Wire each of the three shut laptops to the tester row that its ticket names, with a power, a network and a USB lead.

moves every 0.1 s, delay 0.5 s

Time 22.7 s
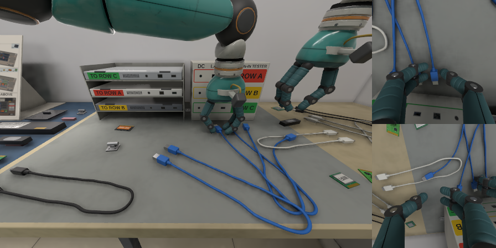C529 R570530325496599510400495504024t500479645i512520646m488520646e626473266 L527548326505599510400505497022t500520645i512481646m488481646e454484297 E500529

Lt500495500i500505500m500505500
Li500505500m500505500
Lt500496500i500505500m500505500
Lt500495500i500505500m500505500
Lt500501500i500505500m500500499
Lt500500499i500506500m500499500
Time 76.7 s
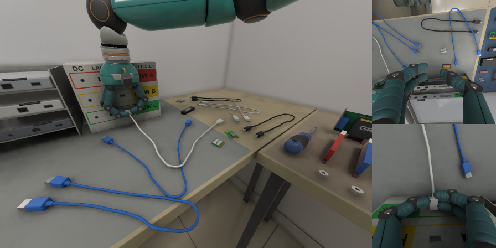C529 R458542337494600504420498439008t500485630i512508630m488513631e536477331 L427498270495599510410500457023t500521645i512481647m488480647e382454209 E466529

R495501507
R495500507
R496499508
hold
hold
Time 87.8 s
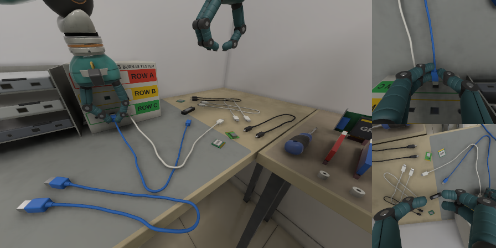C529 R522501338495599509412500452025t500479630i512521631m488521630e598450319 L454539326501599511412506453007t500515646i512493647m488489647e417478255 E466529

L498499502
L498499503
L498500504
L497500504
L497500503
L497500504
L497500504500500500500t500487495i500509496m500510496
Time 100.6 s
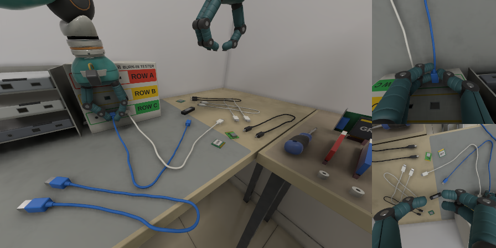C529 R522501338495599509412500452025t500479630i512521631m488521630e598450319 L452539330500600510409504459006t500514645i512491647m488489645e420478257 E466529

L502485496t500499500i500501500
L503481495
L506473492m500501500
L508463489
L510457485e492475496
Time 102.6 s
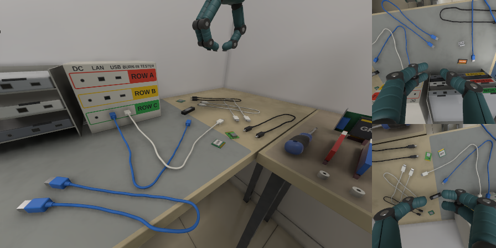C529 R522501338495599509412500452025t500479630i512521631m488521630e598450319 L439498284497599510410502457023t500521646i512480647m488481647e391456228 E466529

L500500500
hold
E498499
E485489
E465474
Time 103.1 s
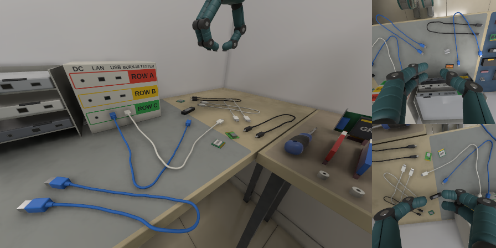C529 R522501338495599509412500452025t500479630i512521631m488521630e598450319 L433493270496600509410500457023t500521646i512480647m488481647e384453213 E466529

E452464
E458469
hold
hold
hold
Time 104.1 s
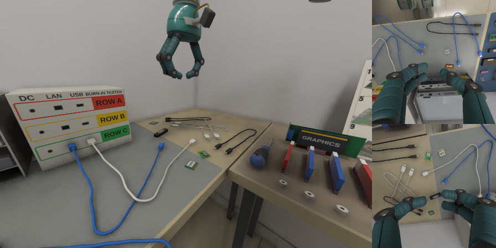C520 R500504340494599508424500436025t500479630i512521631m488521630e578453336 L426496256495600507420500440023t500521646i512480647m488481647e389456191 E454520

E538507
E572513
E604519
E623523
E626524
E611521
E581515
hold
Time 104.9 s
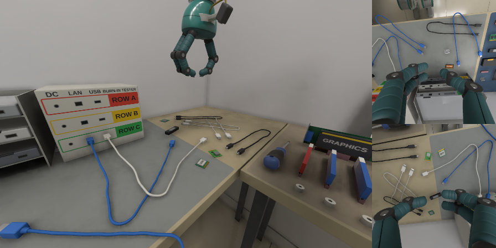C521 R514503339495599509416500446025t500479630i512521631m488521630e591452326 L430496265495600508413500450023t500521646i512480647m488481647e385455205 E461521

hold
hold
hold
hold
hold
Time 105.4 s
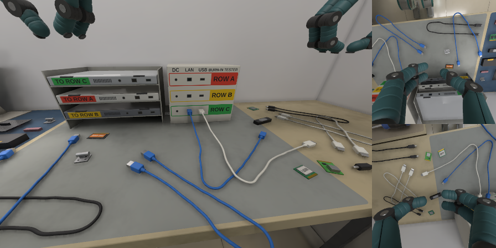C528 R575501312500599510400500503025t500479630i512521631m488521630e631450258 L464493299501600509400500508023t500521646i512480647m488481647e394453275 E496528

hold
Lt500502501i500498501m500498501
Lt500514504i500486503m500486503
Lt500533505i500467504m500467504
Lt500543501i500455501m500458501
Lt500538497i500458497m500458497
Lt500527494m500472495
Lt500514496
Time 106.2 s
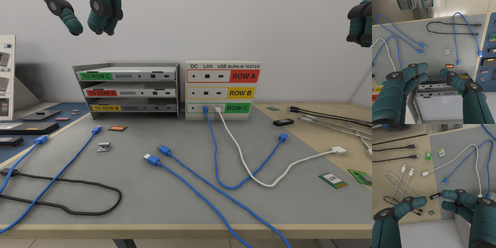C529 R581501307501599510401500510025t500479630i512521631m488521630e633450249 L470493302502600509401500515025t500522646i512480647m488480647e397453283 E500529

Lm500495498
hold
hold
R481495503500497501500t500499500i500501500m500501500 L502494512t500489500i500508500m500508500
R462489506500494501500 L505487524t500487500i500511500m500512500
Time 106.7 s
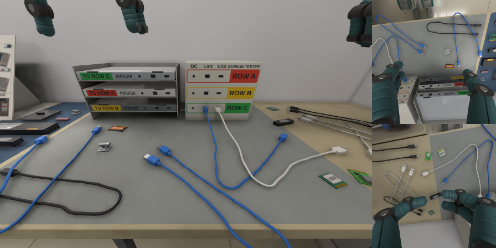C529 R581501307501599510401500510025t500479630i512521631m488521630e633450249 L470493302502600509401500515125t500571647i512429648m488429648e397453283 E500529

R454487507500493500500 L506485530t500488500i500511500m500511500
R454487507500494500500e475498538 L505487529t500492499i500510499m500510499e512489505
R455487507500494500500 L503491517t500494500i500510500m500511500
R455486506500493500500 L501496505t500494500i500510500m500511500
R455487506500493500500 Lt500494500i500511500m500512500
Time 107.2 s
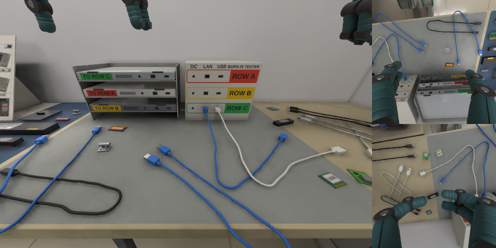C529 R576499308500599510400499507026t500478630i512521631m488521630e632450251 L470491305501600509401500515121t500569646i512431647m488431647e398452284 E500529

R454487507500494500500 Lt500494500i500510500m500504500
R455487507500494500500 Lt500493500i500503500m500504500
R458488506500494500500e466493523 Lt500492500i500504500m500504500
R474492503e479492512 Lt500499501
R491497501501498501500e493496503 Lt500486500i500515499m500515499
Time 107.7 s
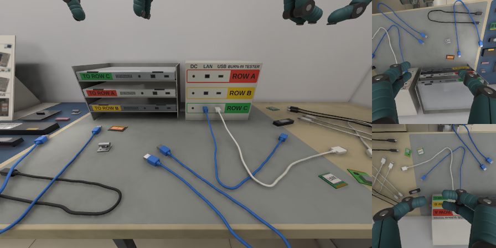C529 R551492311499600510400500495027t500478630i512522631m488522630e619450271 L472486314502600509401500515092t500557646i512447647m488448647e403449286 E500529

Re500501500 Lt500498500i500501500m500501500
R501501500500500500500 Lt500496500i500503500m500503500
R500501500 Lt500483497i500510499m500510499
R500500500500500500500 Lt500502500i500496500m500496500
hold
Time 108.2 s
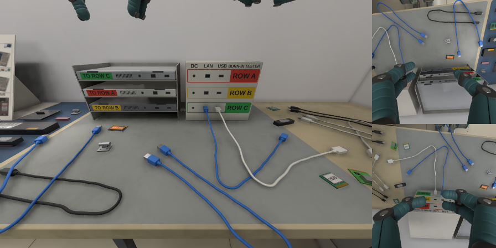C529 R532486314499600509401500486027t500478630i512522631m488522630e602447284 L472486314502600509401500515076t500549646i512455647m488455647e403449286 E500529

Lt500511500
B501499496
B502496485
B504492470
B506488455
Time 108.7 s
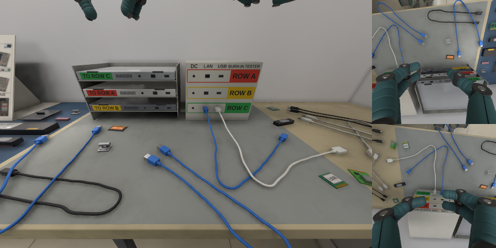C529 R532486314498599510401500485027t500478630i512522631m488522630e602447284 L472486314502600509401500515058t500537646i512463647m488462647e403449286 E500529

B508484442
B509481433
B509480430
B509480429
B509481432
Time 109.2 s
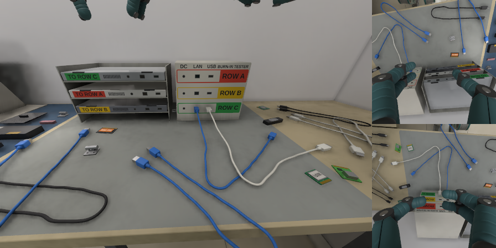C529 R532486314498599510401500485027t500478630i512522631m488522630e600447286 L472486314502600509401500515072t500545645i512456647m488456647e401449284 E500529

B508484439
B506487449
B505490464
B503494479
hold
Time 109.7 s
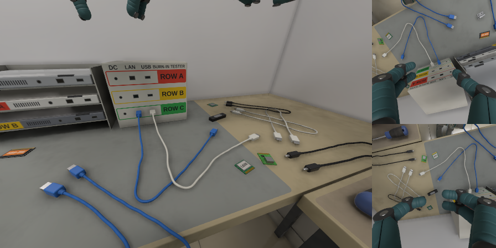C529 R532486314498599510401500485027t500478630i512522631m488522630e599447286 L472486314502600509401500515073t500546645i512456647m488456647e400449283 E500529

hold
hold
hold
hold
hold
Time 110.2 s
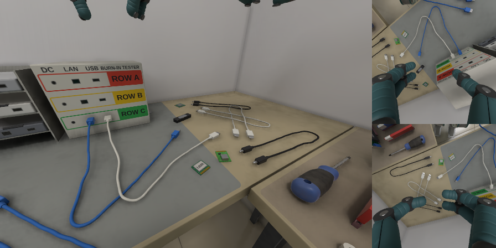C529 R532486314498599510401499485027t500478630i512522631m488522630e601447284 L472486314501600509401500515073t500545645i512456647m488456647e402449285 E500529

hold
hold
R500504500e499509503 L500504500e500508503
R500513501499500500500e497529511 L501513501499500500500e503528510
R500523502498500500500e496546517 L501523502498500500500e505545516
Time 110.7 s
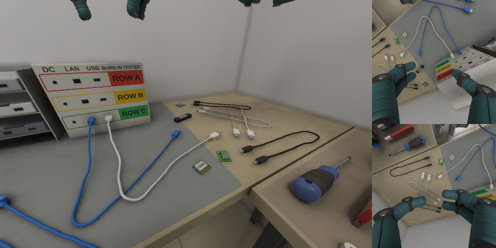C529 R532486314498599510401500485027t500478630i512522631m488522630e602447284 L472486314502600509401500515073t500545645i512456647m488456647e403449286 E500529

R500525502e495551518 L500525501e506549517
R500521500e494547516 L500520499e506546515
R500511498502500500500e493536513 L500511498502500500500e507535512
Re493524509 Le506521508
R500499499501500500500 L500499499
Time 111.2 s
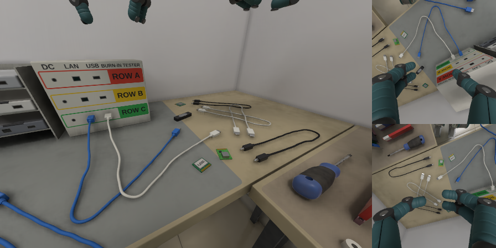C529 R532488315498600509401499485027t500478630i512522631m488522630e601450287 L472488315502600508401501515073t500546645i512456647m488456647e403452288 E500529

R500497500
hold
hold
hold
B500500494
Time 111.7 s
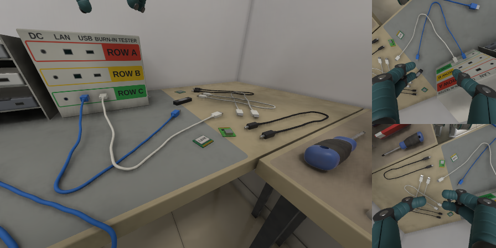C529 R532483316498600510401499485027t500478630i512522631m488522630e598460296 L472483316502600509401500515073t500546645i512456647m488456647e406460297 E500529

B500500479
B500501462
B501501452
B501500456
B500500470
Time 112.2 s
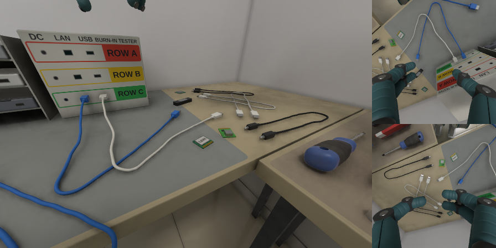C529 R532483316498599510401499485027t500478630i512522631m488522630e598460296 L472483316502600509401500515073t500546645i512456647m488456647e406460296 E500529

hold
hold
hold
hold
hold
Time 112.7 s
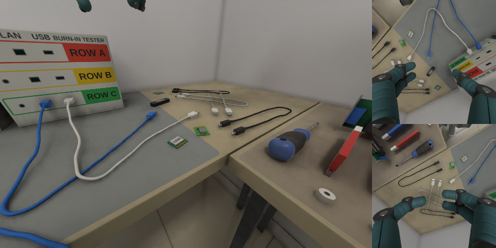C529 R532483316498600510401499485027t500478630i512522631m488522630e598460295 L472483316502600509401500515073t500546645i512456647m488456647e406460296 E500529

hold
hold
R505509519500490500500e507495496 L506508508500488500500e501489499
R510518538499480500500e511490493 L513516516500476500500e505481500
R513522546499476500500e510488493 L516519520500470500500e507477500
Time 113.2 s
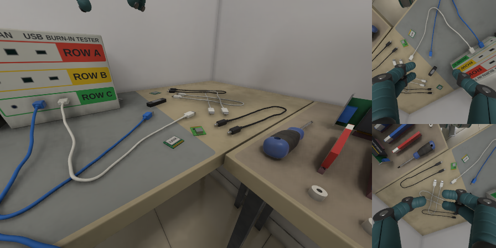C529 R532483316498600510401499485027t500478630i512522631m488522630e598460295 L472483316502600509401500515073t500546645i512456647m488456647e406460296 E500529

R513522546499476501500e504490496 L515520520500470499500e511479502
R512521547500475501500e497498501 L514520519500470499500e513490505
R512521547500475500500e491507506 L515519519500470499500e518501508
R512522547500475500500e486511509 L515519519500470499500
R512522546500476500500 L515520519500471499500
R512522546500476500500 L515520520501471500500
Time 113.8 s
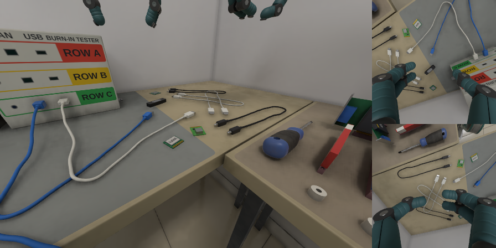C529 R535489328496600508407499463027t500478630i512522631m488522630e601457293 L477489321499600508401500487073t500546645i512456647m488456647e408454297 E500529

R510520543500477500500 L515520521501473500500
R506513527500485499500 L513523526500480499500
R502505510 L511526533500488499500
L509528538501494500500
R500500500501500500500 L509529541
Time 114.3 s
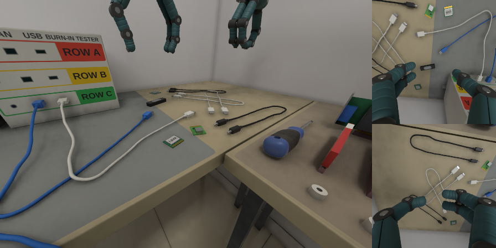C529 R542500353493600504432498426027t500478630i512522631m488522630e595459297 L485499331496600506423501437073t500546645i512456647m488456647e418453301 E500529

L508530543
L508529541
L506524534
L504516524
L502508513
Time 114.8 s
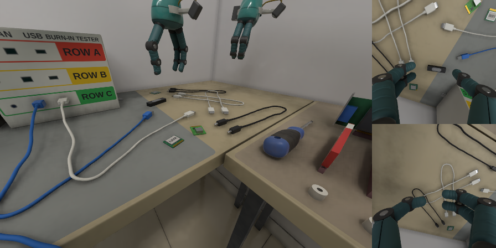C529 R545506365493600501450498413027t500478630i512522631m488522630e587461301 L491511347495600505447501415073t500546645i512456647m488456647e431460305 E500529

hold
hold
hold
L500503494497500502500
L500505488494499504500
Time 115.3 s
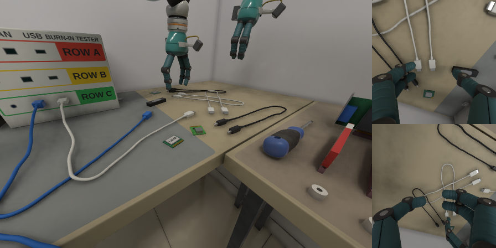C529 R545506365493600502450498413027t500478630i512522631m488522630e587461301 L495525366495600504447501415073t500546645i512456647m488456647e451467305 E500529

L500506485
L500506486
L499509491
L500512497
L500512500
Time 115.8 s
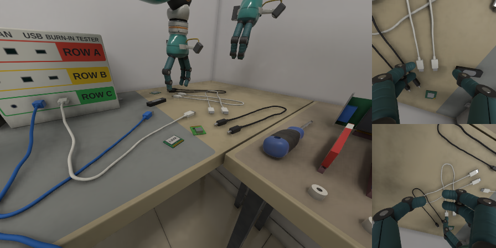C529 R545506365493600502450498413027t500478630i512522631m488522630e587461301 L495526366494600503447500415073t500546645i512456647m488456647e452468305 E500529

L500510500
L500505500
hold
L498500497
L497500493
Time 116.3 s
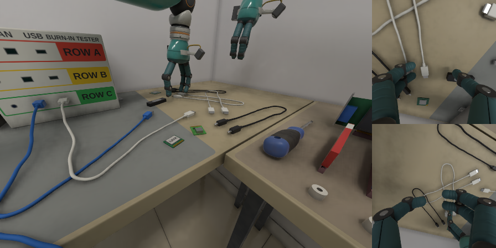C529 R545506365493600502450498413027t500478630i512522631m488522630e587461301 L495530361492600500448495415073t500546645i512456647m488456647e450471305 E500529

L496500491
L496501490499500500500
L496501490
L496500491
L497500495
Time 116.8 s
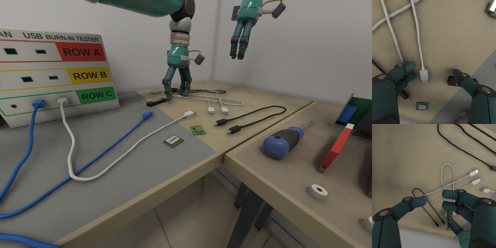C529 R545506365493600502450498413027t500478630i512522631m488522630e587461301 L495533360491600500448495415073t500546645i512456647m488456647e449472305 E500529

hold
L501500503
L503500505
hold
hold
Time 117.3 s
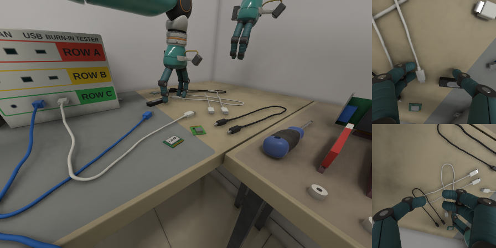C529 R545506365493600502450498413027t500478630i512522631m488522630e587461301 L493533355491600499448495415073t500546645i512456647m488455647e442473306 E500529

hold
L501499504504500498500t500496496i500504495m500504495
L503499507507500497500t500491491i500512485m500512485e492496500
L503499507505500498500t500488486i500512485m500512485
L503499507t500489488i500510489m500511489
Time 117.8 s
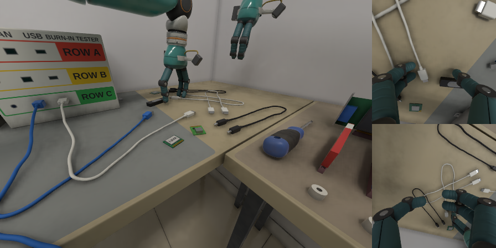C529 R545506365493600502450498413027t500478630i512522631m488522630e587461301 L493533356491600499448495415073t500546645i512456647m488455647e443473306 E500529

L503500506t500492492i500510495m500510495
L502499504i500510498m500510498
L501500502i500506499m500506499
Lt500496500i500504500m500504500
Lt500494500
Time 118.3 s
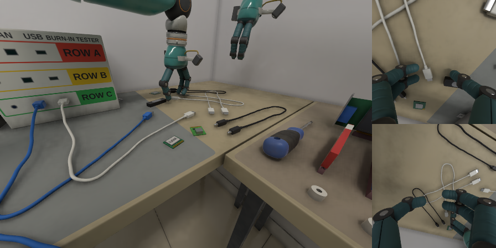C529 R545506365493600502450498413027t500478630i512522631m488522630e587461300 L494533358494600506448502415053t500537637i512467635m488467635e442472305 E500529

Lt500494499i500502499
Lt500489496i500507497m500506497
Lt500499499i500502499m500502499
Lt500493497i500507497m500507497
Lt500504503i500497502m500497502
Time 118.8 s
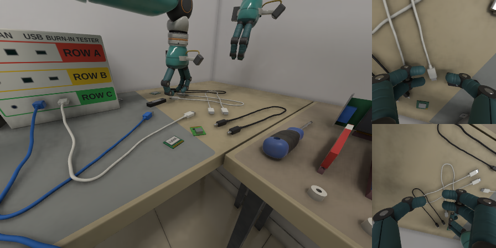C529 R545506365493600502450498413027t500478630i512522631m488522630e587461300 L495533360494600505448502415034t500529629i512477631m488477630e444472306 E500529

L500500500500499500500t500503502
L501504502500494500500
L502508503500489500500
L502510503500489499500
L502509503500492499500i500499500
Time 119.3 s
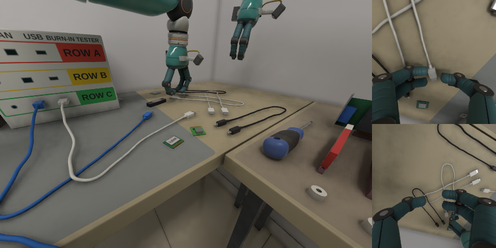C529 R545506365493600502450498413027t500478630i512522631m488522630e587461300 L495533360494600506448502415021t500520627i512482629m488482629e444472305 E500529

L501509502500495500500
L500508500
L500505500
L500502500
hold
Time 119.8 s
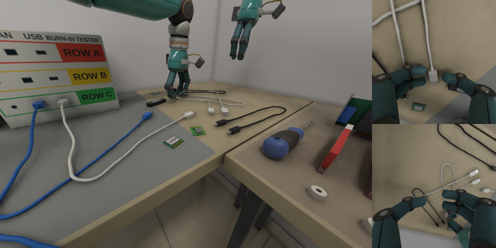C529 R545506365493600502450498413027t500478630i512522631m488522630e587461300 L496536361494600505459502409027t500523629i512479631m488479631e446474305 E500529

R500500500
hold
L500503500
L500504500
L500504500
hold
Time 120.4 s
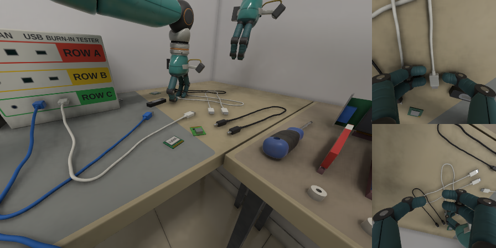C529 R545506365493600502450498413027t500478630i512522631m488522630e587461300 L496539362494600504463502407027t500523629i512479630m488479631e448475305 E500529

Lt500500501i500499502
hold
Lt500496501i500503502m500504500
Lt500495501i500504501m500505500
L500503500m500505500
Li500504501m500505500
Lt500498501i500504501m500505500
L500502500t500498500i500504501m500505500
Lt500497500i500504501m500505500
Lt500501500i500504501m500501500
Li500504500
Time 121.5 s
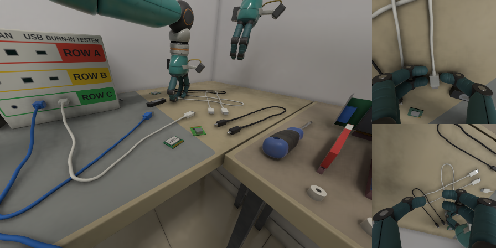C529 R545506365493600502450498413027t500478630i512522631m488522630e587461301 L496539362494600504463502407019t500518629i512482630m488483631e448475305 E500529

Li500504500m500499499
Li500504500
Li500504501
Li500504501
Lt500498500i500500501m500501499
